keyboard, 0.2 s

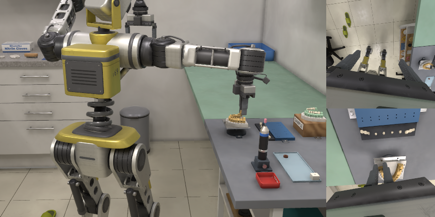R 327 529 1524, 0 100 0, 18 0 -98, 14. L -100 278 1755, 0 100 0, 95 0 -30, 110. Base. Camera 612, 0 32 95, 100 0 0

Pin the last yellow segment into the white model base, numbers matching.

R> a1 x5
